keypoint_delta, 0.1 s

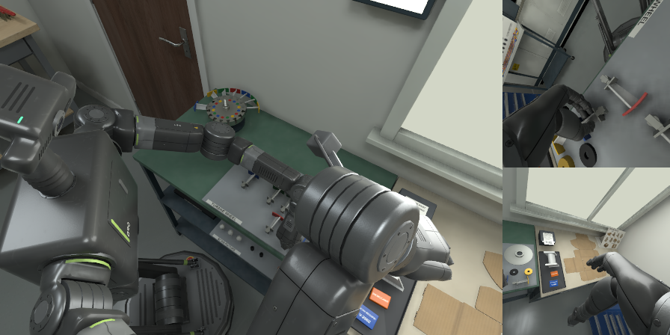R 176 403 139, 0 100 0, 98 0 22, 96, tips 15 -12 123, 21 106 124, 4 106 125, -13 107 122, -28 104 102. L 125 914 381, 32 95 4, 68 -26 69, 11, tips 15 -33 124, 24 -59 126, 6 -60 125, -10 -40 66, -21 -39 59. Base. Camera 943, -1 80 59, 100 1 0

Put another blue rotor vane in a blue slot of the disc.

R500500500 L500500500495503495505499506t500496500i500506499m500504500r500500500l500500500 B500500500
